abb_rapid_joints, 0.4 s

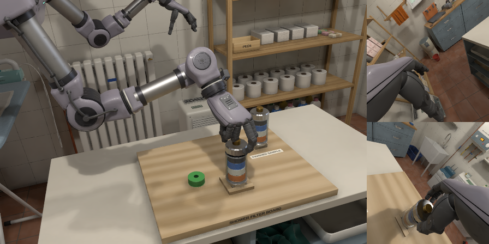R joints 13 -1 92 -34 -88 60, 504 -354 158, -1 0 -100, 44 -90 0, 60, tips 14 8 124, 24 83 125, 5 82 125, -12 43 55, -28 40 51. L joints 29 27 96 27 -87 3, 592 425 295, 0 0 -100, -100 0 0, 96, tips 15 12 123, 26 -105 124, 5 -106 125, -16 -106 122, -40 -102 103. Torso joints 793. Base. Camera 212 -986 593, 21 86 -47, 96 -28 -8
T_ROB_R: MoveAbsJ [13.3,-1.3,92.1,-34.1,-87.7,59.8], vmax, fine, tool0;
T_ROB_R: g_MoveTo 59.8;
T_ROB_R: Set_thumb [14.1,7.7,124.3];
T_ROB_R: Set_index [23.7,82.7,125.3];
T_ROB_R: Set_middle [5.0,82.3,125.2];
T_ROB_R: Set_ring [-11.8,43.1,55.4];
T_ROB_R: Set_little [-27.8,40.3,50.9];
T_ROB_L: MoveAbsJ [28.6,26.7,95.7,26.5,-86.7,2.6], vmax, fine, tool0;
T_ROB_L: g_MoveTo 96.0;
T_ROB_L: Set_thumb [15.0,12.0,123.1];
T_ROB_L: Set_index [25.9,-105.4,124.4];
T_ROB_L: Set_middle [5.0,-106.2,125.3];
T_ROB_L: Set_ring [-16.1,-106.3,121.7];
T_ROB_L: Set_little [-39.7,-102.0,103.2];
Set_torso [792.8];
Set_base [0.0,0.0,0.0];

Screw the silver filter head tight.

T_ROB_R: MoveAbsJ [5.5,10.5,105.1,-1.1,-75.2,18.8], vmax, fine, tool0;
T_ROB_R: g_MoveTo 58.4;
T_ROB_R: Set_thumb [15.1,9.8,124.3];
T_ROB_R: Set_index [23.5,82.9,125.3];
T_ROB_R: Set_middle [5.0,83.4,125.2];
T_ROB_R: Set_ring [-11.6,40.0,64.9];
T_ROB_R: Set_little [-27.5,38.4,57.9];
T_ROB_L: MoveAbsJ [28.6,26.7,95.7,26.4,-86.7,2.6], vmax, fine, tool0;
Set_base [-0.2,0.0,0.0];
